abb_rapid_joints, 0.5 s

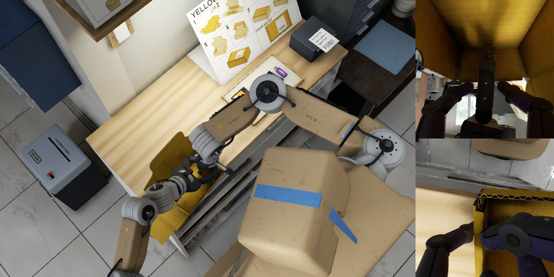R joints 94 -7 -114 79 -70 -1 80, 406 -63 17, 13 -7 -99, -11 99 -9, 3, tips 0 -12 144, 0 8 144. L joints 52 21 -62 93 -50 -8 -38, 395 -50 75, 9 -82 -57, 99 11 0, 34, tips 0 27 147, 0 -24 147. Torso joints 481. Base. Camera -8 224 1347, 33 -24 -91, -69 -72 -6
T_ROB_R: MoveAbsJ [94.3,-6.7,-114.1,78.6,-70.0,-0.7,79.5], vmax, fine, tool0;
T_ROB_R: g_MoveTo 2.9;
T_ROB_R: Set_thumb [0.0,-11.6,144.3];
T_ROB_R: Set_index [0.0,7.9,144.2];
T_ROB_L: MoveAbsJ [51.8,21.1,-62.3,93.0,-50.4,-8.5,-38.3], vmax, fine, tool0;
T_ROB_L: g_MoveTo 34.1;
T_ROB_L: Set_thumb [0.0,26.5,146.7];
T_ROB_L: Set_index [0.0,-24.2,147.2];
Set_torso [480.7];
Set_base [0.0,0.0,0.0];

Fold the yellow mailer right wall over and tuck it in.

T_ROB_R: MoveAbsJ [94.2,-6.6,-114.2,79.0,-70.1,-1.1,79.8], vmax, fine, tool0;
T_ROB_R: g_MoveTo 0.0;
T_ROB_R: Set_thumb [0.0,6.1,135.2];
T_ROB_R: Set_index [0.0,-18.2,129.0];
T_ROB_L: MoveAbsJ [48.4,38.4,-56.7,107.8,-53.4,-2.3,-35.6], vmax, fine, tool0;
T_ROB_L: g_MoveTo 34.0;
T_ROB_L: Set_thumb [0.0,26.2,146.1];
T_ROB_L: Set_index [0.0,-25.2,147.2];
Set_base [0.0,0.1,0.0];
